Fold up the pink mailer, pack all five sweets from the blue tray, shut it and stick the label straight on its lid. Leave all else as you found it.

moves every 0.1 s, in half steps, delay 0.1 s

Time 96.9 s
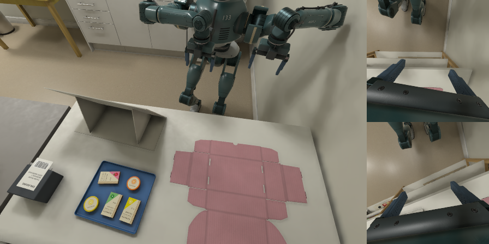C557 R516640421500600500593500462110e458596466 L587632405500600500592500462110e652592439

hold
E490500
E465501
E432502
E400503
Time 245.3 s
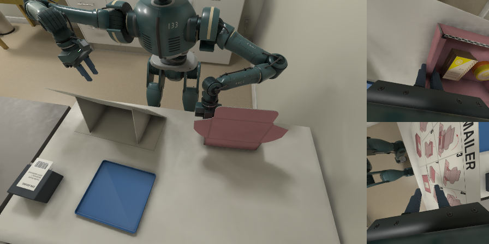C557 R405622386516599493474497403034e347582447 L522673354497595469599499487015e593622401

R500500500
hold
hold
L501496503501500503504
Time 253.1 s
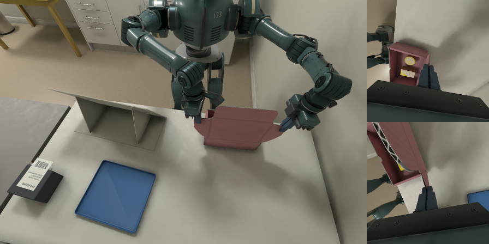C557 R512639342516598492468497405002e453584402 L588639333483598497504497400002e615605403

R524508528504604497500e511460514 L485506535504396502500
R529508526499608497500 L478506536503392504500
R535510524496608498500 L473508536498390504500
R537512521491606495500 L469510534494392508500
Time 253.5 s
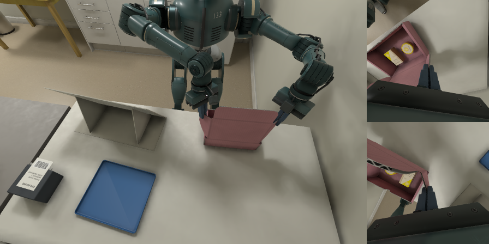C557 R517639348508598481413498451002e454575406 L584639340487598484570498429002e625609409

R537514519485602495500 L469512531488394510500
R529522523473580495500 L477520533477418515500
R520530532457554496500 L490528538462444517500
R510540538445528502500 L502540541450472515500e568528579
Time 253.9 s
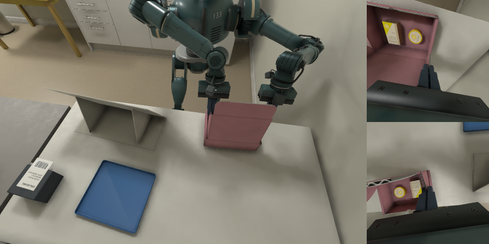C557 R524642353496593464401500511002e465566409 L578641347495593463599499486002e631613414

R502548541441514506500e579456544 L508546542443486511500e571526594
R496552538440506508500e576490523 L511550539442494509500
R495550533445504508500e562528493 L511548532447496507500
R495536520460504504500e544538484 L508536520463498506500
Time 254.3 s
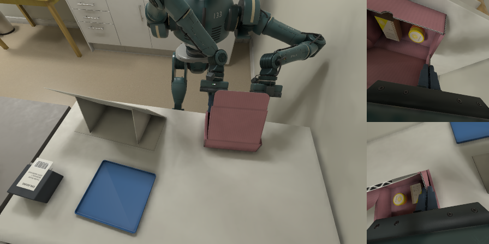C557 R526651362491570429401503516002e479558417 L578650355492569428600503492002e644619432

R496518507e521522490 L506516510484498505500
hold
R494500499498504499500
L505500498
hold
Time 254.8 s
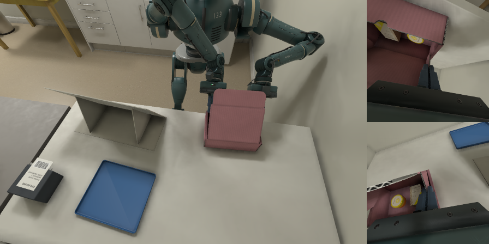C557 R526654364490560421401504516002e485562416 L578654357491560420600504492002e648621440

R494500499500504500514
hold
R496500498498504499500
hold
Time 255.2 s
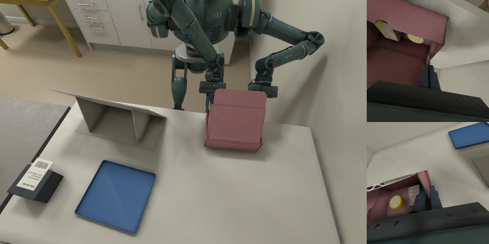C557 R526654363489561421402504517016e485562415 L579653357491560421600505492002e648621440

R500500500500500500508
R503488517500500500500e487496498
R507468544500500500540e470494496
R490460546496476504540e424494486
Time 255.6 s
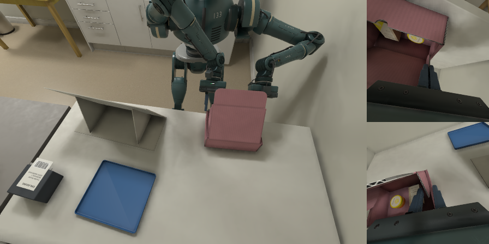C557 R526652366489560421402505517028e484562415 L579653357491560421600505492002e648621440

R463466528488440510540e379484491
R448478514486420511540e359476505
R452486511487424509533e369480519
R459488511488432510500e366500522
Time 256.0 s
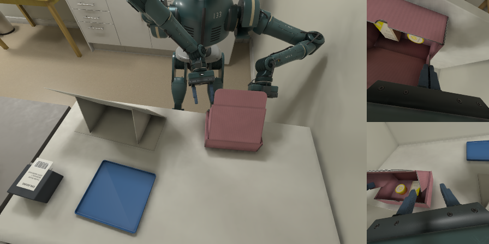C557 R519646372520554418403499476064e463559414 L579653357492560421600504493002e648621440

R472492511491444509500e335560504
R483498507492456507500e318628493
R486500497490468506500e335658502
R484498492487472507500e377636521
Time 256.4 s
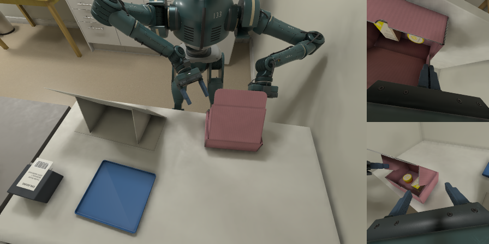C557 R514645374546551427419492442084e430570416 L579653357491560421600504493002e648621440

R485498495488472505500e414594533
R488498496488470505500e437556536
R497502492480464508500e450566533
R508508479468454511500e456594529
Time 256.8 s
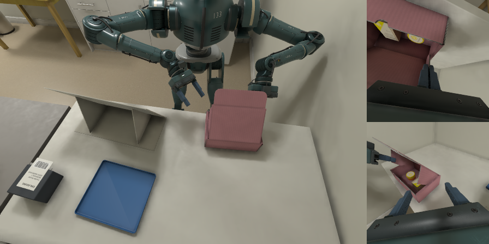C557 R511644373559546434433482428084e410591421 L579653357491560421600504493002e648620440

R511514470458448512500e469594522
R517514462450442515500e491564509
R525518459442436518500e511532488
R544524457448444514500
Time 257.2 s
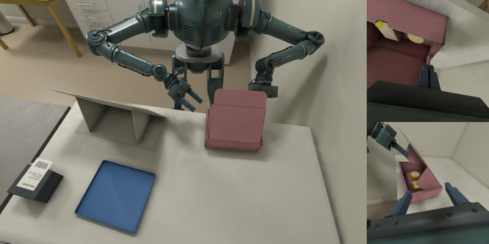C557 R514647366578534448467452419084e405607425 L579653357491560421600504493002e648620440

R562528457462458510500
R573524461479476505500
R568522467492490503477
R545514482
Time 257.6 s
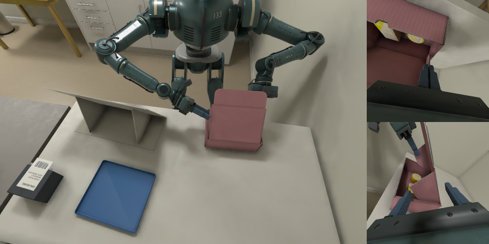C557 R526652358588529463491432427084e415612416 L579653357491560421600504493002e648621440

R518508496
hold
L497502501500502500514
hold
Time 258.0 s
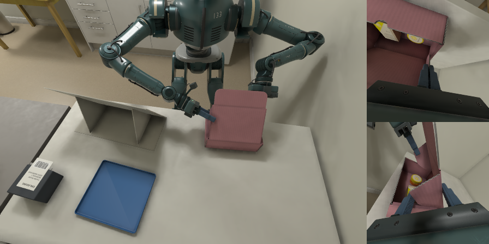C557 R530654357588529463491432427065e420614412 L579653357492560421600504493002e648621440

hold
R500500500500500500495
R501500498 L502498501500500500508
L504482522
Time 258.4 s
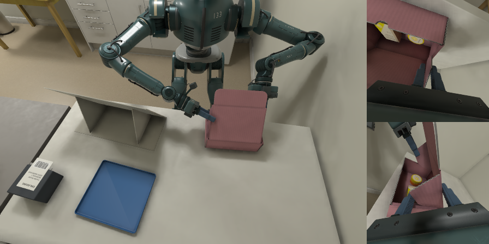C557 R530654357588529463491433427065e420614412 L579654357491560421600504492020e648621440

L507460548500500500540
L519436550507520486540
L535420533515544470535
L534414513521562459500
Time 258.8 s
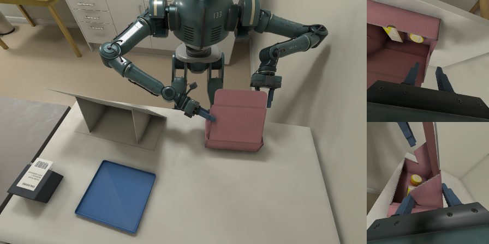C557 R530654357588529463491433427065e420614412 L582644365488564424599498483046e651616446

L518420500523572455500
R500500500 L499428488526578453500
L485438477527580451500
L465452471526580448500
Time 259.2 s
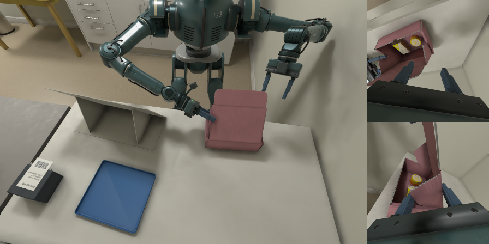C557 R530654357588529463491433427065e420614412 L585628365478581446573477436068e651609445

L445466472524580447500
L422480476523578449500e403460377
L400496481523570454500e387454387
L382508481518558460500e381448404
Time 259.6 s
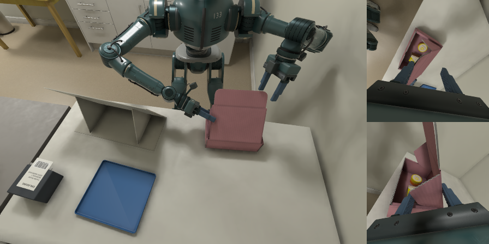C557 R530654357588529463491433426065e420614412 L572622359487595473516475405068e635604419

L378516479511538474500e390458429
L389518480505522487500
L406518482
L435512487
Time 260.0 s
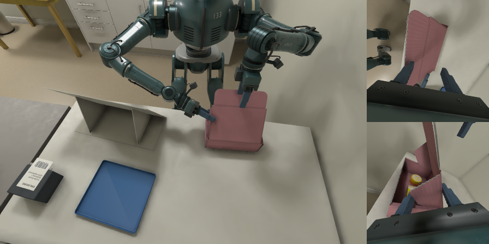C557 R530654357588529463491433427065e420614412 L549625355498599483487483402068e612596402

L468506493
hold
L500500500500500500500
hold
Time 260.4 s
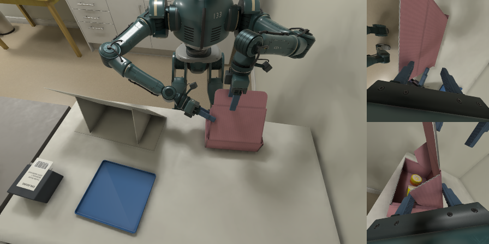C557 R530654357588529463491433427065e420614412 L542626354498598483488482402068e605596399

L500500500
hold
hold
L498500499
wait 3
L506512510500498500500
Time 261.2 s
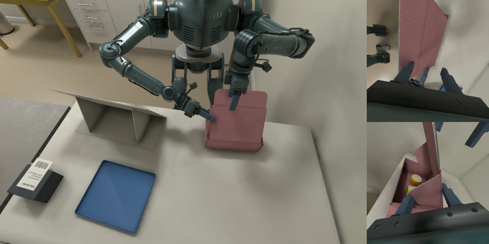C557 R530654357588529463491433427065e420614412 L542626354498598483488483402068e605596399

L512522522500496500500
L512530526500496500500
L508536524500498500497
L505544521
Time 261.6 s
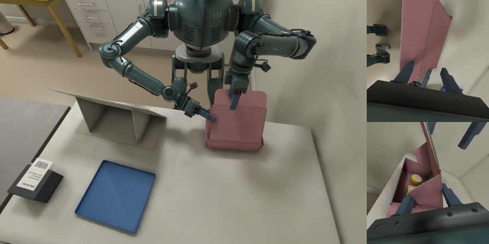C557 R531654357588529463491432427065e420614412 L543629357498598482490482402067e608598400

L506552514501500498492
L505552507
R498496499500500500500 L504550500501500498495
R498496499 L503542495
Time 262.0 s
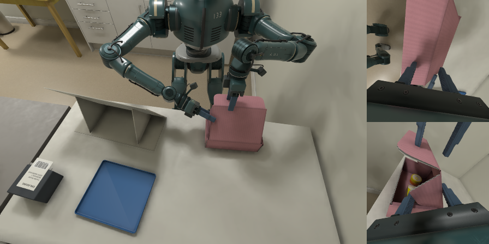C557 R531654357588529463491432427065e420615412 L544637360498598482490482402056e611602401

L503536490501500498496
L501530489
L501524489
L500518491
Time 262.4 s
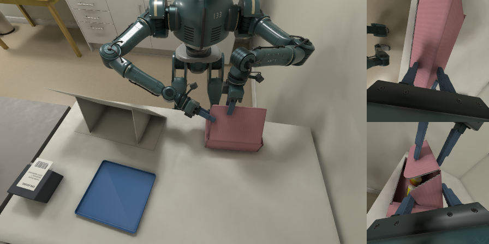C557 R530654357588529462491432427065e420615412 L544644359498599483490483402047e611605401

R502496501500500500515 L502512492
R506496501500496500500 L501510494
R508494502503494499500 L502508496500500500497
R496500504
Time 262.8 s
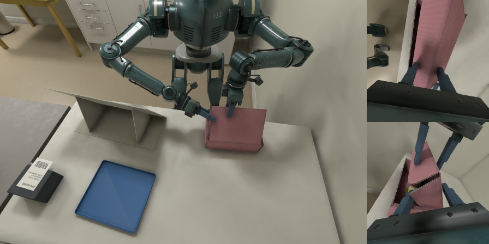C557 R531653357589528463492432427074e420614412 L544645358498599483490483402048e610606401

R479496510 L501506498500500500500
R453488519
R433480527500500500460e448460536 L501506498498500499495
R431478535500500500460e449454544 L501514503493500501500e501502498
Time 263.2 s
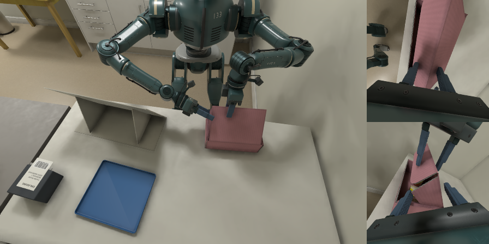C557 R527652359589529465493433426080e417611414 L544646358498598483490483402046e610606401

R444480536500500500460e456460543 L502522510486500502495e521508513
R469490525500500500460 L502528514479500503500
R489498508500500500464 L504528515474500503500
L503528513477500502500
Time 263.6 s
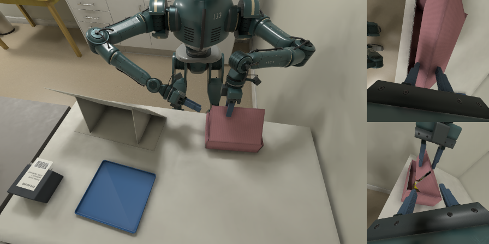C557 R515648365589528464492433426053e408604422 L544649359497596473490473404040e614608403

L502524510481500502500
R501500498 L502516505488500501500
hold
hold
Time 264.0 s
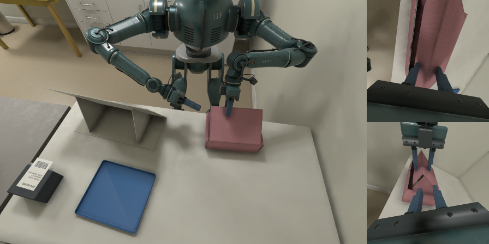C557 R515648365589529465492433426026e408604422 L544653362496591459491459409040e618611405

L501502498
hold
L502510501496500500500
L503516504488500501500
L502522505484500501496
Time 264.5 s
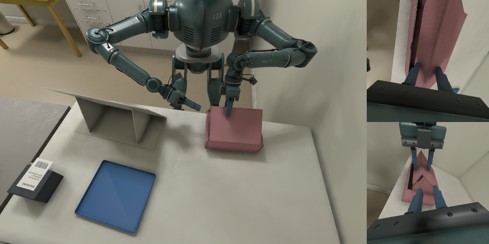C557 R515648365589529465492433426026e408603422 L544653362496591458491457410040e619611405

R500496500501500498500 L502522505487500500510
R504474502508500488500 L502518510509500500508
R508444502516500472500e496490504 L501510512532500498513
R509408500523502454500e490504511 L502508514550500494500
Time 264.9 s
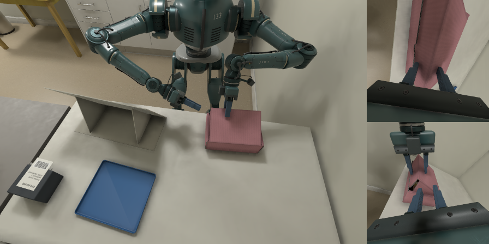C557 R515646366590527465490435425026e407603423 L545657364495588453491452413049e620613406

R504382496528504440500 L501514521557500493516
R493366487529506434500 L501522521552500495500
R479358476526508430500 L502528519542500497503
R463368466524512434500 L501534516528500498500
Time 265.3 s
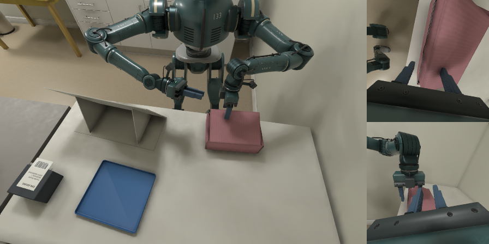C557 R516623364594497465467458415026e405606425 L545659367499599486490486401064e615613403

R450380457525518437500 L500534509516500499500
R445408450529522447500 L500528504
R445436445534522459500 L501524503503500499500
R444452443539522463500 L500516500
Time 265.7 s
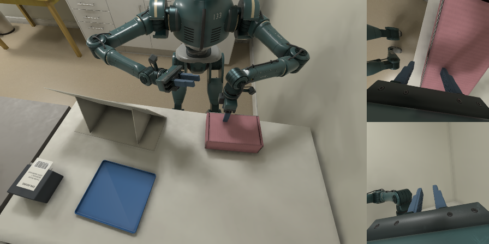C557 R507599356580467451446494416026e403615428 L545665369500600500490500400067e613616402

R445462445539522463500
R443472449541520463500 L500494500
R442478451542520461500 L502470501504498500460e499478497
R443482458542518461500 L512454504509464509460
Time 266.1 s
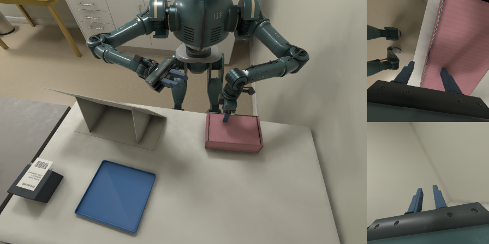C557 R495590344562465430437531429026e402614429 L545666369500600499490499400066e612616402

R444488465541516463500 L523456507512420520460
R448496469543516463500 L531464509518392527460
R454502475544514462500 L531466509520388528460
R458506481544512462500 L537470512528388525462e565500549
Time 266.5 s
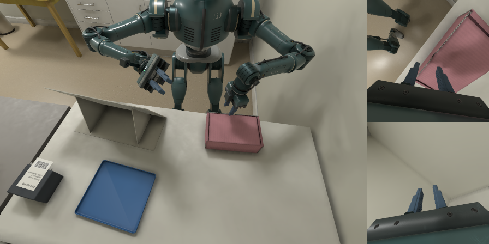C557 R484588336544474414443566451026e401606430 L549657370487599504536509407038e620614406

R463510488544510462500 L541476512536392522500
R470512494544508462500 L544480511542392523500
R478518500544506462500 L547484513546394523500
R481518506542506461500 L547484513552396522500
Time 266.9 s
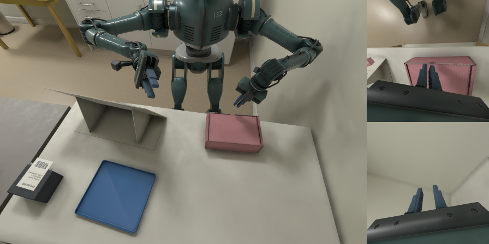C557 R476589333532493406462591480026e400599432 L557652373465593508587535465002e632615416

R485518512542506461500 L546486514554398521500
R486520515544506462500 L546488514562402520500
R488522519543506463500 L549490514568408521500e537492555
R492520521539506468500e497480514 L549492514575412520500e533490555
